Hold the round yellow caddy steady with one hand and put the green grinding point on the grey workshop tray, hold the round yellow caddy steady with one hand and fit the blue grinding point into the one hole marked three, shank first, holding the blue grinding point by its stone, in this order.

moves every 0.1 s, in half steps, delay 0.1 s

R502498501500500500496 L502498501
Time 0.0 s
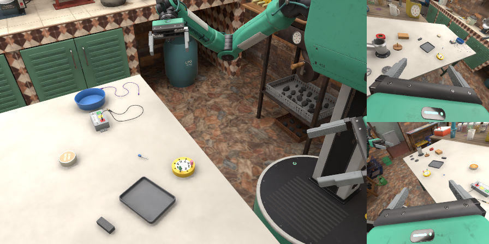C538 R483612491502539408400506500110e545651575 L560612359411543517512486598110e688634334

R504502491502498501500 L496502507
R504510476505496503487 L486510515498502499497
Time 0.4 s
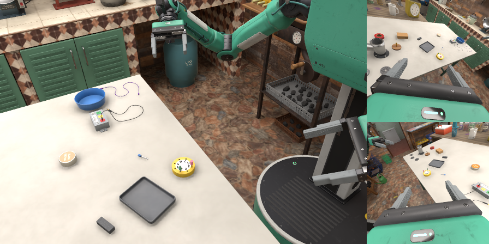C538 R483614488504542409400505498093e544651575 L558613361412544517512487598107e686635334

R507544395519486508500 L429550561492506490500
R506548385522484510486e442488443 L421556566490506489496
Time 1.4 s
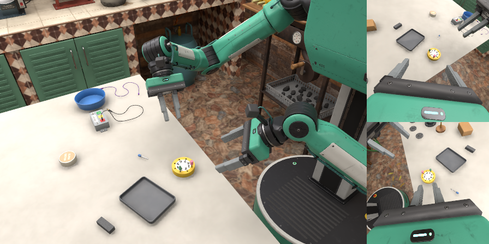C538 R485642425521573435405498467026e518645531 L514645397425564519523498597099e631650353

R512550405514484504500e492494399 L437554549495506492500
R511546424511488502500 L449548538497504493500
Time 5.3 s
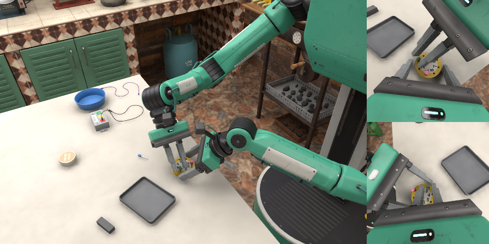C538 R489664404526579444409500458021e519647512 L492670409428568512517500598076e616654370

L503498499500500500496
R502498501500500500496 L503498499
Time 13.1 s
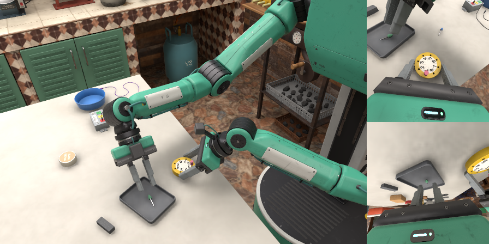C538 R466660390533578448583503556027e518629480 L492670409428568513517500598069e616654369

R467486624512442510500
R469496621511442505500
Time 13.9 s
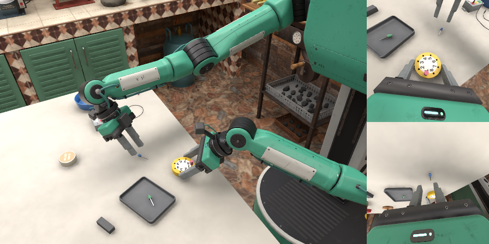C538 R457661422549584479539500592030e509614484 L492670409428568512517500598069e616654370

hold
hold
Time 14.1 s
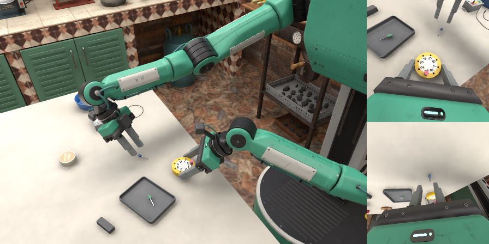C538 R457661423549584479539500592030e509615485 L492670409428568513517500598069e616654370

hold
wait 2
R509496501
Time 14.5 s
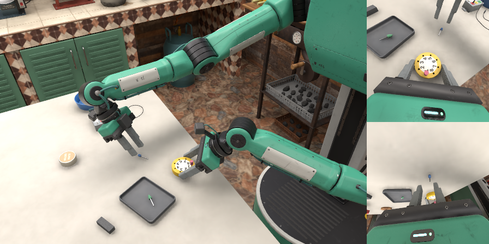C538 R457661423549585479539500592030e509615485 L492670409428568513517500598069e616654370

hold
hold
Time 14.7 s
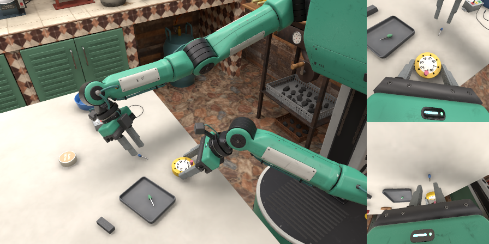C538 R457661423549585479539500592030e509615485 L492670409428568513517500598069e616654369

hold
R507508504499504502496
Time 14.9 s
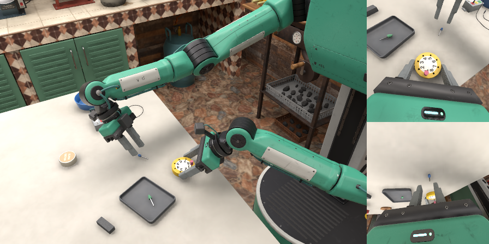C538 R457661423549585479539500592030e509616485 L492670409428568512517500598069e616654369

R509520508499508502500
R510532511500510500500e510534511
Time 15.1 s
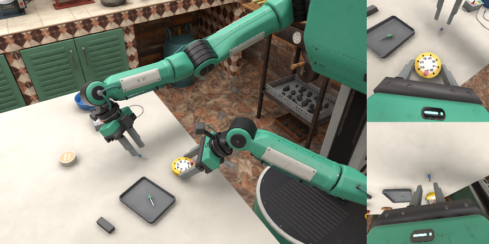C538 R458663423548585478541500591026e509617486 L492670409428568513517500598069e616654369

R509530508500510500496e509528504
R509524504
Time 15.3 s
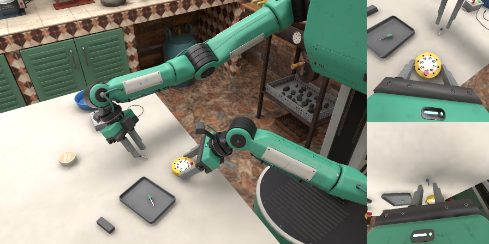C538 R458666424548585476544500590022e510621489 L492670409428569512517500598069e616654369

R506514502500502500496
R504508501
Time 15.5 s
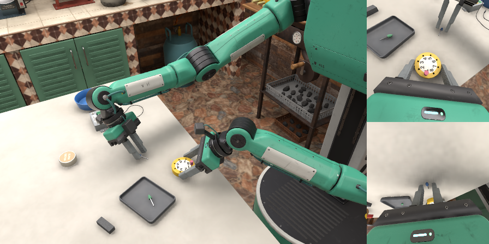C538 R459669424547585475546500589018e511625489 L492670409428568512517500598069e616654369

hold
hold
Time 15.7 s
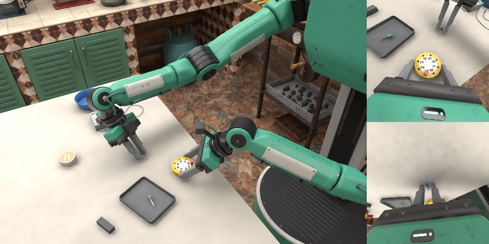C538 R459669424547585475546500589018e511624489 L493669409428568512517500598069e616654369

hold
R501500503
R499498504502500501493
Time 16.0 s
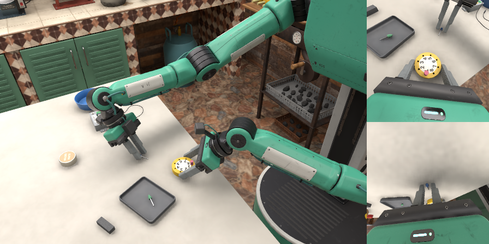C538 R459669424547585475546500589018e511624489 L493670409428568513517500598069e616654370

R499496504
R501496503500502500495
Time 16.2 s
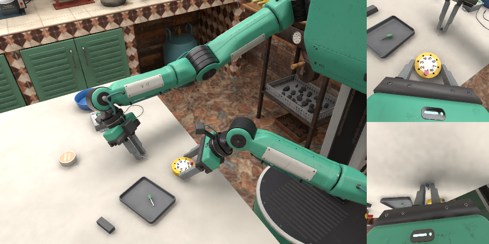C538 R458669425547585476546500589011e511624489 L492670409428568513517500598069e616654370

R502496501500500500496
hold
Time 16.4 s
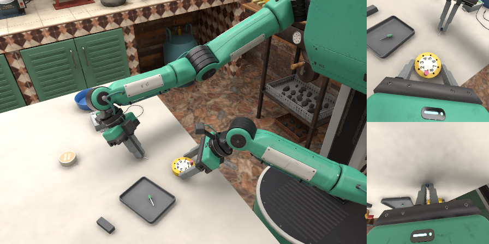C538 R458669425547585475546500589007e511624489 L492670409428569513517500598069e616654369

R504496501500500500497
hold
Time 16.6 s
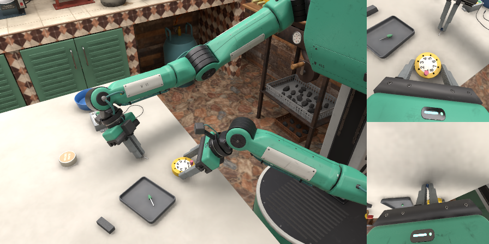C538 R458669425547585476546500589007e511623489 L492670409428568513517500598069e616654370

hold
hold
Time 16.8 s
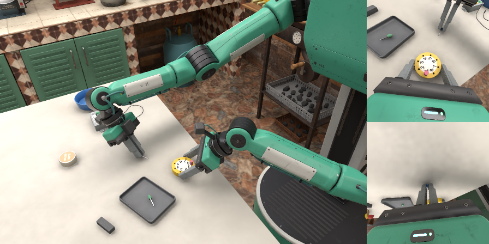C538 R458669425547585475546500589007e511623489 L492670409428568513517500598069e616654369

R504490501
R504480501
R504466501
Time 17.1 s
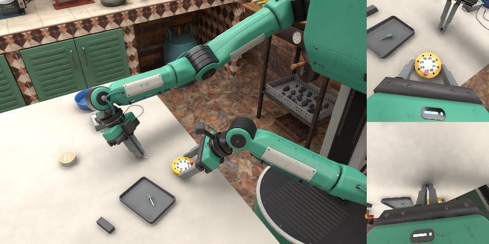C538 R458668425547585475546500589007e511623489 L492670409428568513517500598069e616654370

R504454501
R503456499
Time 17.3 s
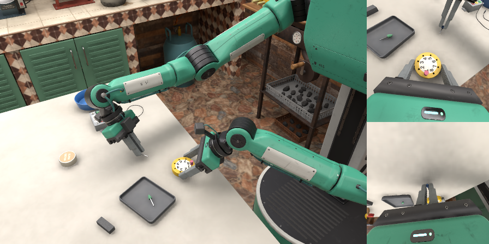C538 R458664425547585475546500589007e510623490 L492670409428568513517500598069e616654369

R503466502
R504482501
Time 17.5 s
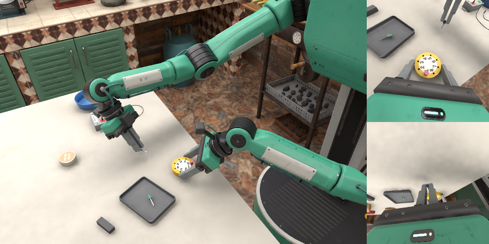C538 R458660425547585475546500589007e510622490 L492670409428568512517500598069e616654369

hold
R504498501
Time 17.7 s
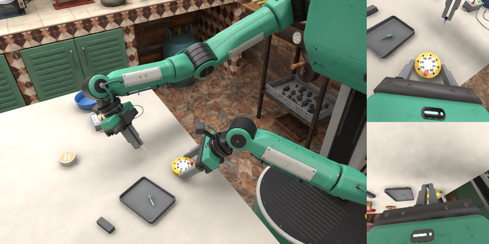C538 R458659425547585475546500589007e509622490 L492670409428568512517500598069e616654369

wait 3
R502498501
hold
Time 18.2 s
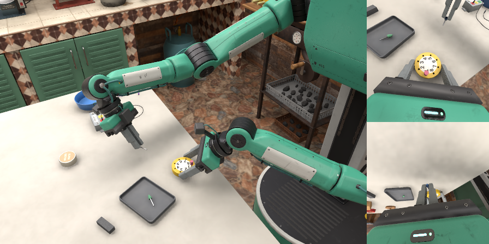C538 R458659425548584475546500589007e509621490 L492670409428569512517500598069e616654369

hold
hold
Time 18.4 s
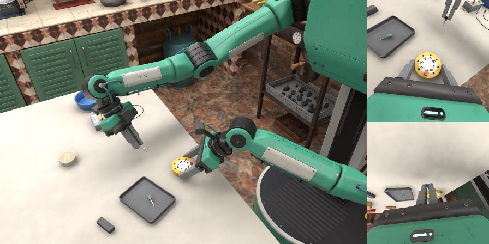C538 R458659425548584475546500589007e509621490 L492670409428569512517500598069e616654370

R504490501495494504500
R507482500487486508500
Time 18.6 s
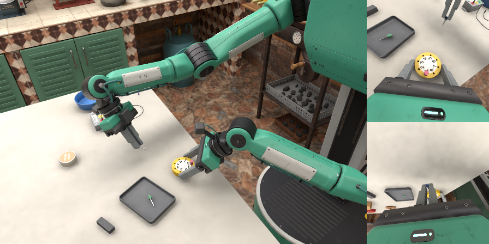C538 R458659425547585475546500589007e509621490 L492670409428568512517500598069e616654370

R511472498474474514500
R518470495466464519500e494514542
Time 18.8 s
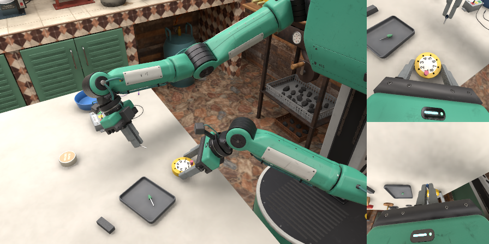C538 R459656425545585472537511592007e510624493 L492670409428568513517500598069e616654370

R524476492461456523500e492514552
R529486493458452525500e493516558
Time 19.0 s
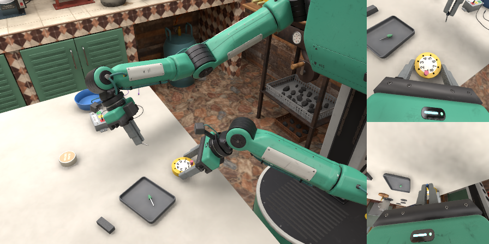C538 R461653424543584468521526594007e509626499 L492670409428568513517500598069e616654369

R533494490456452526500e502526552
R534496489457452529500e509532542
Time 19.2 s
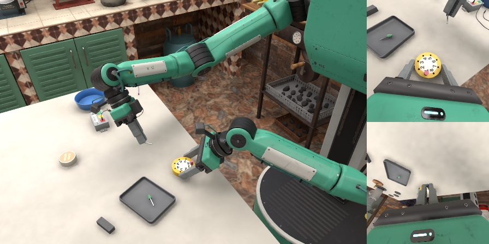C538 R463653423541583463506538592007e508627502 L492670409428568513517500598069e616654369

R535496487458454532500e514536533
R534494489459454533500e515534531
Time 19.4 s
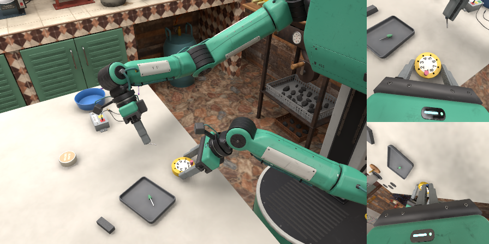C538 R466653422539582457486551585007e509630507 L492670409428569513517500598069e616654369

R533494490461454534500e515532529
R533494490462456537500e516532527
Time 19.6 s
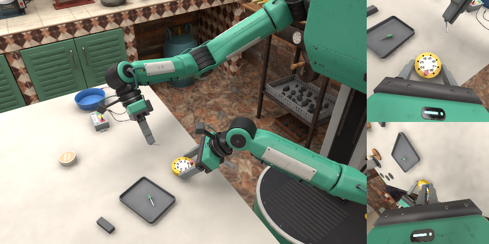C538 R469652421536580452466559573007e511634511 L492670409428568513517500598069e616654369

R533494490463456538500e519530526
R533494490463456538500
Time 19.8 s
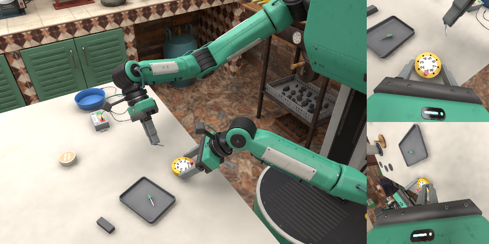C538 R473652420532577445442562553007e513639516 L492670409428569513517500598069e616654370

R534496489464458541500
R533496490464458544500
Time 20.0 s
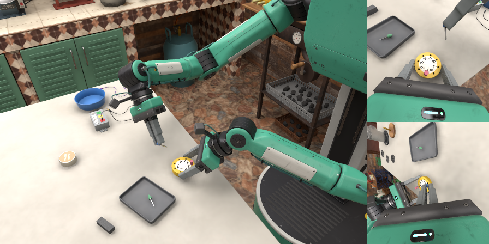C538 R476652419530574440427558535007e515642520 L492670409428568513517500598069e616654370

R533494490466460545500
R531494489466460545500
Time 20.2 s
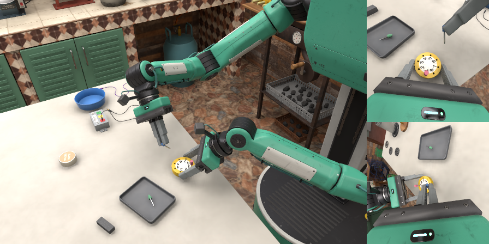C538 R479651418527571435414548517007e517645523 L492670409428569513517500598069e616654370

R532498487469462544500
R529502488472466544500e522528514
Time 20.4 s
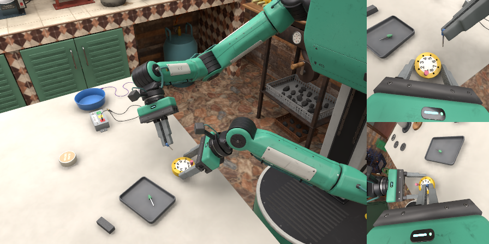C538 R482651416525568431406534499007e519647525 L492670409428569513517500598069e616654370

R526508486474470540500e523528508
R523516484477474535500
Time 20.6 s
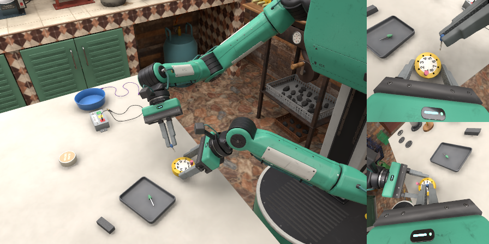C538 R484652415523566428403523489007e520648526 L492670409428568512517500598069e616654370

R518520483483482527500
R515522484489486521500
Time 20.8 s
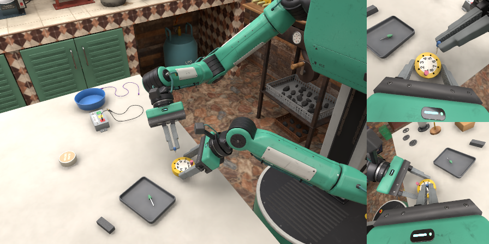C538 R486655413521562425403507478007e523652528 L492670409428569512517500598069e616654370

R510518488493492514500
R505512492496496507500
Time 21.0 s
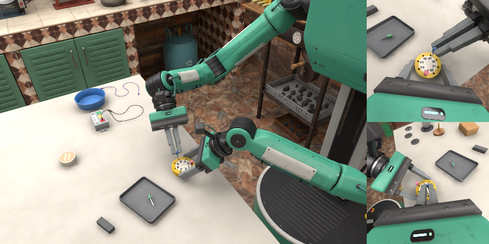C538 R487657412521561424403501475007e525653527 L492670409428569512517500598069e616654370

hold
hold
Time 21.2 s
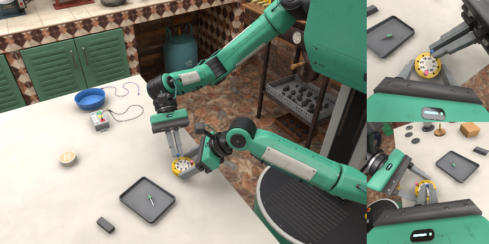C538 R487658411521561423403500474007e525654527 L492670409428569512517500598069e616654370

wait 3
R501498498
hold
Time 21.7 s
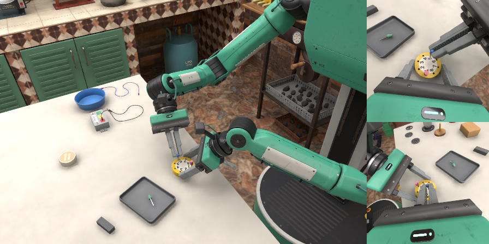C538 R487658411521561423403500474007e525654527 L492670409428568512517500598069e616654370

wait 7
R502498497
R504498493
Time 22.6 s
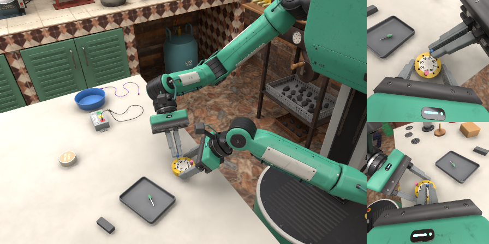C538 R487658411521561423403500474007e525654527 L492670409428569512517500598069e616654370

R506498487501500503500
R506500483
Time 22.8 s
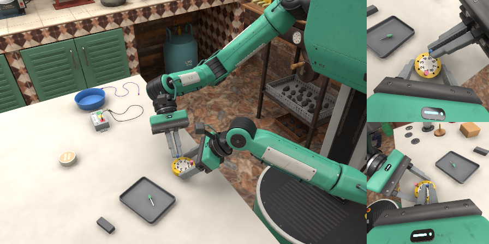C538 R488658410521561423403500474007e525654526 L492670409428569512517500598069e616654370

R508502481
R508502481
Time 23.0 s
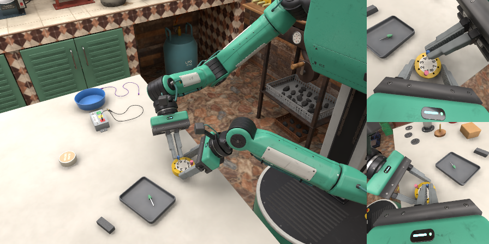C538 R488658408520561423403499474007e525654525 L492670409428569512517500598069e616654370

R506500483
R505500484499500502500
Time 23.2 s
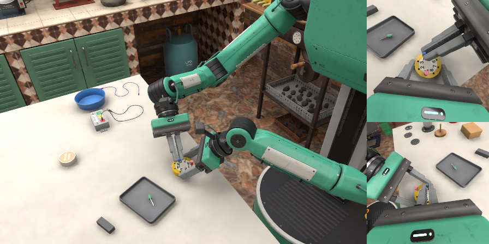C538 R489659406520561424403500474007e525654523 L492670409428569512517500598069e616654370

R506500487
R504500491
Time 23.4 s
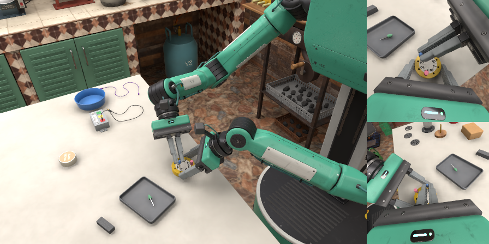C538 R489659405520561423403499474007e525654522 L492670409428569512517500598069e616654370

R502500497
R503502499
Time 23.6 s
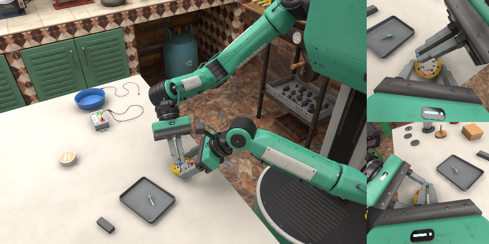C538 R489659404520561423403499474007e525654522 L492670409428568512517500598069e616654370

R502504501
R503504499
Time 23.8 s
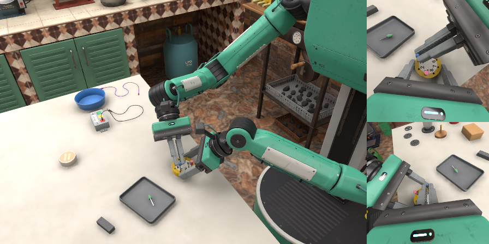C538 R489660404520561423403499474007e525654522 L492670409428568513517500598069e616654370

R503504499
R503504499
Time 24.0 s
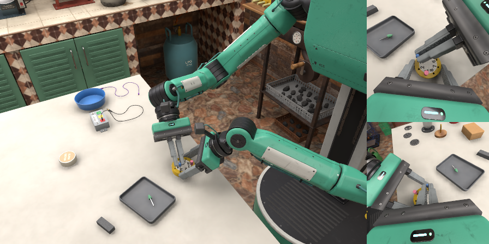C538 R489660404520561423403499474007e525654522 L492670409428569512517500598069e616654370

hold
hold
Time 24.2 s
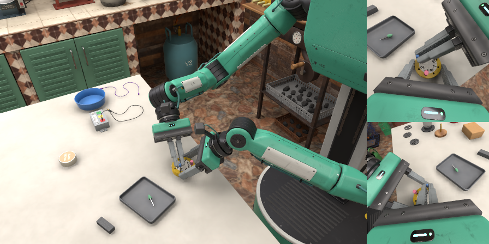C538 R489661404520561423403499474007e525654522 L492670409428569512517500598069e616654370

hold
R502502501
R502506501
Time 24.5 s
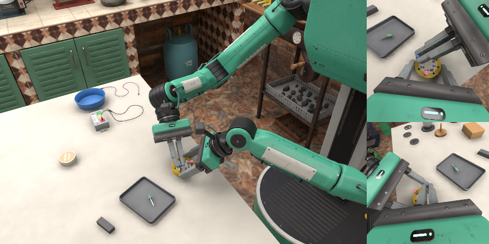C538 R489661404520561423403499474007e525654522 L492670409428569512517500598069e616654370

R503508499
R503510499
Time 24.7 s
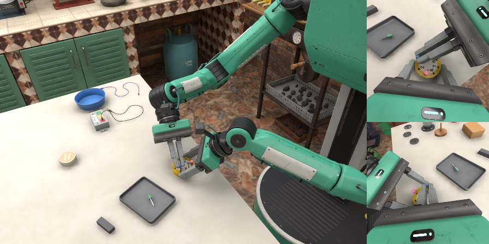C538 R489662404520561423403499474007e526655522 L492670409428569513517500598069e616654370

R503512499
R503512499
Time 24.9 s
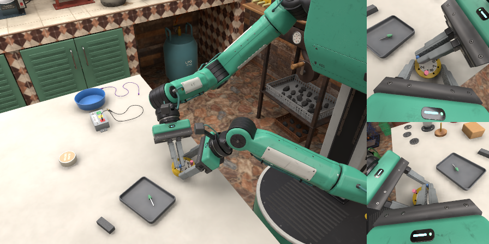C538 R489662404520560423403499474007e526655522 L492670409428569513517500598069e616654370

hold
hold
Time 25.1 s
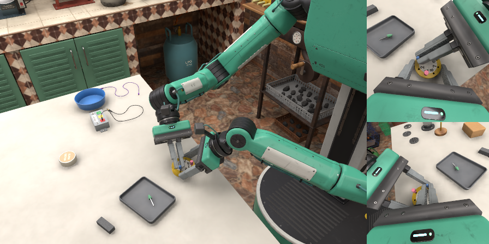C538 R489663404520561423403499474007e526655522 L492670409428569512517500599069e616654370

R503500499502500501511
R503498499
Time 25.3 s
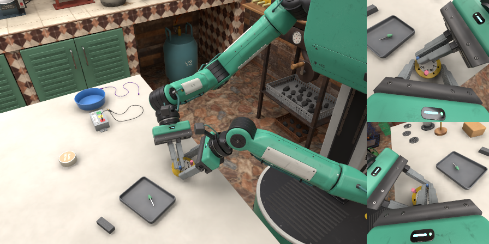C538 R489663404520561423403499474007e526655522 L492670409428569512517500599069e616654370

hold
R503494499500500500500 L503498499500500500527
